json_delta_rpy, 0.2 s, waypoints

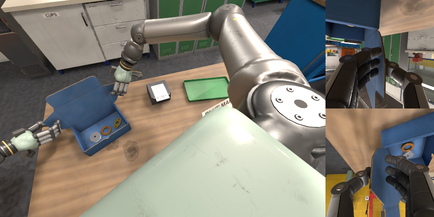R 617 -150 167, 18 52 -84, -95 31 -1, 21, tips 0 -20 145, 23 18 147, 0 18 146, -23 18 147. L 620 151 148, 27 -87 -41, 95 30 0, 0, tips 0 10 144, 23 -5 145, 0 -6 145, -23 -7 146. Base. Head -39 57. Camera 110 -44 719, 41 -34 -84, -63 -78 0

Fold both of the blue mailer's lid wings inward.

{"right": {"position": {"x": 0.2, "y": 0.1, "z": 0.0}, "grip": 0.09, "thumb": {"thumb_x": 0.0, "thumb_y": 4.6, "thumb_z": 0.0}, "index": {"index_x": 0.0, "index_y": -4.3, "index_z": 0.0}, "middle": {"middle_x": 0.0, "middle_y": -4.5, "middle_z": 0.0}, "ring": {"ring_x": 0.0, "ring_y": -6.0, "ring_z": 0.0}}, "left": {"position": {"x": 0.2, "y": 0.5, "z": 0.2}, "rotation": {"roll": 0.0, "pitch": 0.0, "yaw": 0.2}, "thumb": {"thumb_x": 0.0, "thumb_y": -23.4, "thumb_z": -13.7}, "index": {"index_x": 0.0, "index_y": 12.0, "index_z": -5.8}, "middle": {"middle_x": 0.0, "middle_y": 13.6, "middle_z": -6.7}, "ring": {"ring_x": 0.0, "ring_y": 14.7, "ring_z": -6.8}}, "base": {"forward": 0.1, "left": 0.0, "turn_left": 0.0}, "head": {"pan": 0.2, "tilt": 0.0}}
